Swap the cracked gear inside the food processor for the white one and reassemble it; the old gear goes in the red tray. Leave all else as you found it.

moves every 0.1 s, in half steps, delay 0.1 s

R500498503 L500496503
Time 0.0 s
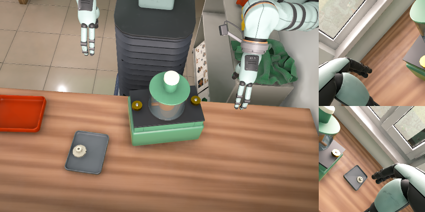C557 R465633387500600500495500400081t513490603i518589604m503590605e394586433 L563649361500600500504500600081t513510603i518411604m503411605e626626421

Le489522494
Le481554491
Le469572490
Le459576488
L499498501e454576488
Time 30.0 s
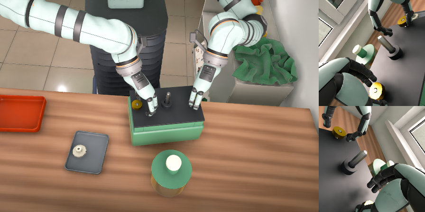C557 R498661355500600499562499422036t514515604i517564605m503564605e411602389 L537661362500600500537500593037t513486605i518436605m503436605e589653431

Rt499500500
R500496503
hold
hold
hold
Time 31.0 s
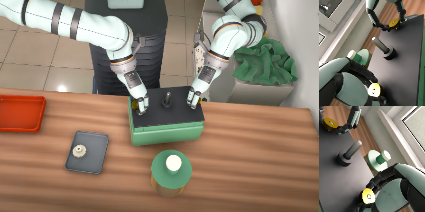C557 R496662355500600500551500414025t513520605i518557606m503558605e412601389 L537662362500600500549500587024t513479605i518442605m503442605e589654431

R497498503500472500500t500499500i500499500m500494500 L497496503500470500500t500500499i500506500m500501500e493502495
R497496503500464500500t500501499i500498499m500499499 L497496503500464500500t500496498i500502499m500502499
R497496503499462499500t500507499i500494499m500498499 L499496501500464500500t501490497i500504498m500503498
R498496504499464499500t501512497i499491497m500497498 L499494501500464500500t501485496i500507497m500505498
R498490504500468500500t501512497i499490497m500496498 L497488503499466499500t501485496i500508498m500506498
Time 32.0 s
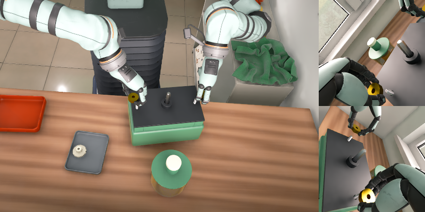C557 R490655357500600499577500436021t513521604i518555605m503555605e401599392 L543656361500600500516500599020t513476604i518445605m503443605e591649430

R441556518503528500500 L557564494500524500500
R454580515500522500500 L550584495500520500500
R466596510500516500500 L543592496500514500500e489556545
R476602509500510500500 L536594497500512500500e483554540
R483600508500506500500 L528592498499512499500
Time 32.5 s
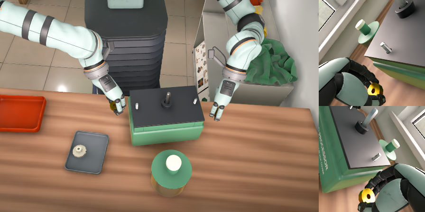C557 R479678360500600500564500423021t512521604i519555605m503555605e394611393 L556679359499600500533500594019t513476604i518445605m503443605e591663443

R490580507 L517574501
R494556505 L507552502
R497532503 L501530501
R499514501t502510498i499492498m500497500 L499512501t500490498i499506499m501505499
R499504501t501503500i500497500m500499500 L500504503t500497499i500502499m500502499
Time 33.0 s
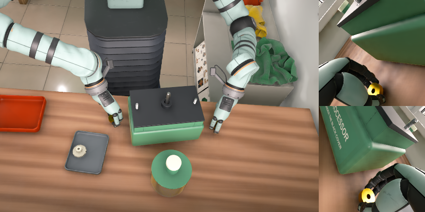C557 R477693361500600500563500422021t512521604i518555605m503555605e395620393 L559693359500600499536500593020t513476604i518445605m503443605e589668447

Rt500499500i500501500m500501500 Lt500501500i500499500m500499500
R500498503t500499500i500501500 Lt500501500
Rt500498500i500502500m500502500 Lt500501500i500498500m500498500
R499498501t500498500i500502500m500503500 Lt500502500i500497500m500497500
Rt500495500i500507500m500507500 Lt500506500i500494500m500494500
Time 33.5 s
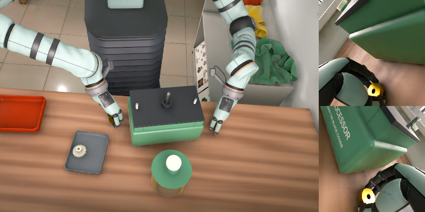C557 R477693361500600500563500422026t512518604i519557606m503557605e395621393 L559693359500600499536500593025t513479604i518443605m503441605e589669448

R499498501t500496500 Li500494500m500496500
Rt500498500
R499492501i499502499 L499494501t500501500i499499500
R497470500 L497474503m500501500
R496444498 L494448503
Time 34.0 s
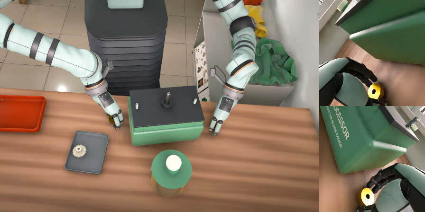C557 R477691361500600500563500422036t512515604i518564605m503563605e394619393 L558691359500600499536500593034t513484604i518437605m503437605e589668447

R488418492 L486424502
R480402483m501501500 L476408500
R475396479 L469404501e503460456
R473398479 L463406501500498500500e499458452
R473398476 L449416500501496501500e494458449
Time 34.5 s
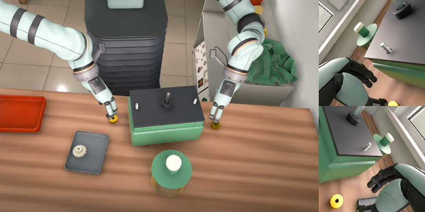C557 R472666356500600500563500422036t512515604i518564605m504564605e389602397 L552668359500600499536501593034t513484604i518438605m503438605e592657438

R474402478 L435428503501496501500e484460447
R478422482499500501500 L423440502500496500500e474464445
R484444488 L415446502500496500500e464464443
R492470494 L412452502500496500500e459464443
R497488500 L412458502500496500500e454466447
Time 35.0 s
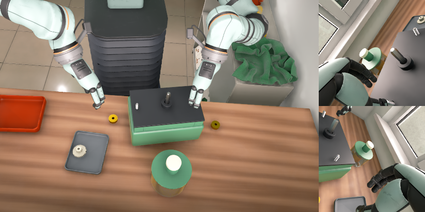C557 R467648351500600499563500422036t512515604i518564605m504564605e386593401 L531652358501600500531500595034t513484604i517438605m503438605e585646423

R500498503e502510496 L419484503501496501500e454486458
L432512502500496503500e457508474
L462530502499498501500e472526493
L489534502
L500522503
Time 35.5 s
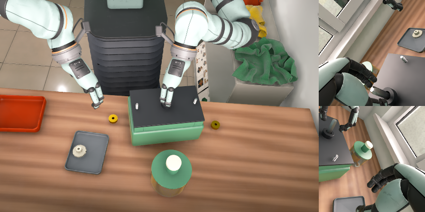C557 R467648351500600500563500422036t512515604i518564605m504564605e385594401 L516656358500600500529500596034t513484604i517438605m503438605e577648417

L501506504
hold
hold
hold
hold
R503498503 L503496503
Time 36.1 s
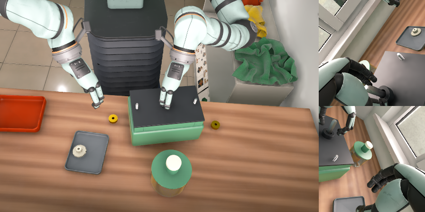C557 R467648351500600500563500422036t512515604i518564605m504564605e385594401 L516657358500600500529500596034t513484604i517438605m503438605e577649418

R504498502
L501498501
L501498501
hold
hold
L498508504
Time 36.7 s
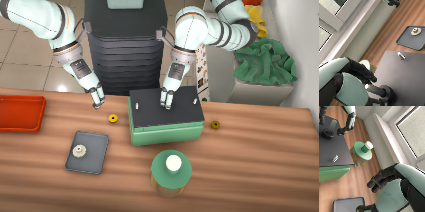C557 R467648351500600500563500422036t512515604i518564605m504564605e386594400 L517657358500600500529500596034t513484604i517438605m503438605e577649418

L496518504
L497520503
L500518503t500497500i500502500m500503500
L500512503t500495500i500505500m500505500
L500506503m500505500
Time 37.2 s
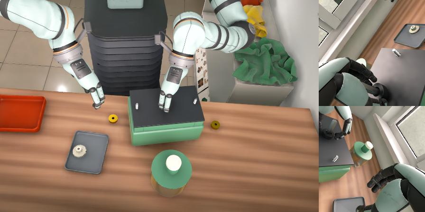C557 R467648351500600500563500422036t512515604i518564605m504564605e386594400 L516662359500600500529500596031t513483604i517439605m503439605e576652420

Lt500496500i500505500
Lt500501500i500505500m501500500
Lt500496499i500502499m501502499
Lt501487497i500507498m500505498
Lt501484496i500508498m500506498
hold
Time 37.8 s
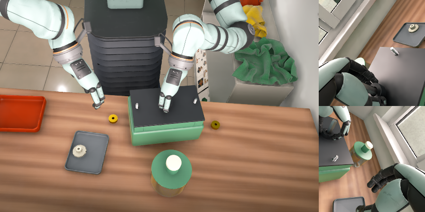C557 R467648351500600500563500422036t512515604i518564605m504564605e386594400 L516663359500600500529500596023t513479604i518444605m503442605e576653420

Lt502485496i499508498m500507498
hold
Lt502485496i499509498m500508498
Lt502483495i499510497
Lt502480494i500511496m501509497
Lt503479493i500512496
L500488503
L500476503
L500470503
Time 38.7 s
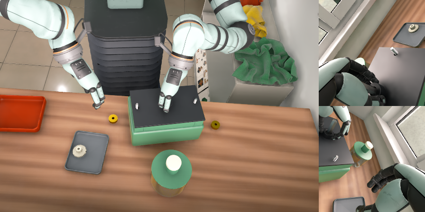C557 R467648351500600500563500422036t512515604i518564605m504564605e386594400 L516662359500600500529500596021t513477604i519445605m503442605e577651419

L500466503
L500456503
L501444501
L501434501e495460480
L504430502
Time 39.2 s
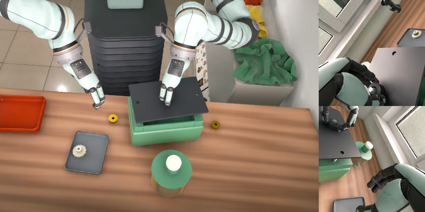C557 R467648351500600499563500422036t512515604i518564605m504564605e386594401 L516651359500600500529500596021t514477604i519445605m503442606e577643415

L526446487
L554468467
L576490455
L589506449e512518513
L590520448
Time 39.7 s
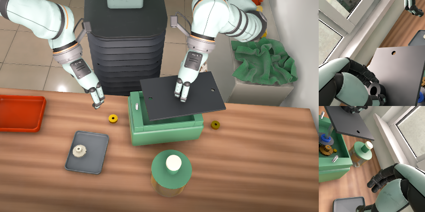C557 R467648351500600500563500422036t512515604i518564605m504564605e386594400 L529642351500600500529500596021t514477604i519445605m503442606e581639416

L586530449
L580542454
L573558458
L568568459
L565572462
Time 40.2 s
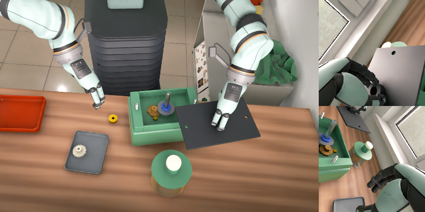C557 R468648351500600499563500422036t512515604i518564605m504564605e386594401 L551654337500600501529500596021t514477604i519445605m503442606e582645419

L555580469
L542588475
L532596482
L523596487
L515580492
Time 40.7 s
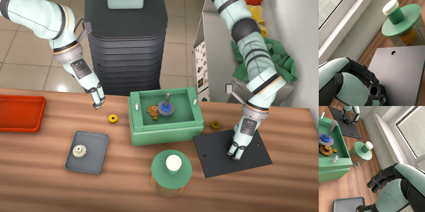C557 R468648351500600499563500422036t512515604i518564605m504564605e386594401 L565679329500600500529500596021t514477604i519445605m503442605e579652422

L506556497
L501534501
L500516503t501484495i498509497m501508497
L497504503t500494499i499503499m500503499
L497500503t500501500i501500500m500499500
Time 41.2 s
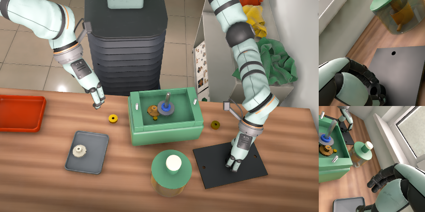C557 R468648351500600499563500422036t512515604i518564605m504564605e386594401 L566691328500600500529500596021t514477604i518445605m503442605e578655422

Lt500501500i501499500
Lt500501500i501498500m500498500
Lt500502500i500498500m500497500
Lt500505500i500495500m500495500
Lt499505500i499496500m500497500
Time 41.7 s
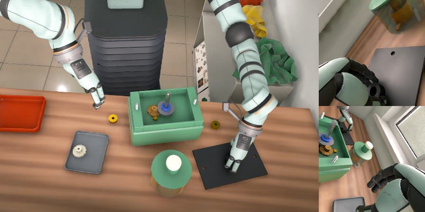C557 R468648351500600500563500422036t512515604i518564605m504564605e386594400 L566692328500600500529500596028t514481604i519441605m503438606e577655422

Lt499503500i499496500
L498496504
hold
hold
L498476504
L498458504
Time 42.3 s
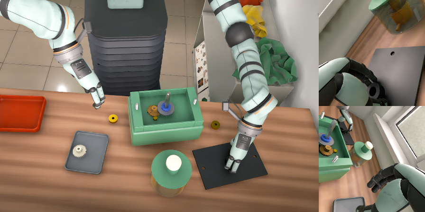C557 R468648351500600500563500422036t512515604i518564605m504564605e386594401 L566690328500600500529500596034t513484604i518438605m503437606e578655422

L499456501
L501462501
L500476503
hold
hold
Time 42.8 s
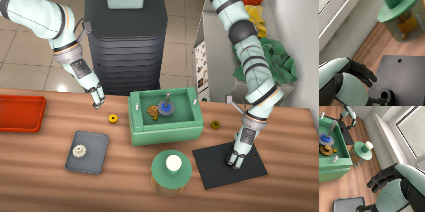C557 R468648351500600500563500422036t512515604i518564605m504564605e386594401 L566683328500600500529500596034t513484604i518438605m503437606e579652421

hold
Lt499501500i499499500m500501499
Lt499506501i498492502m500509496
Lt500516501i497483501m501519483
Lt500522500i496478499m502524467
Lt500520498i496482497m502517463
Lm501506476
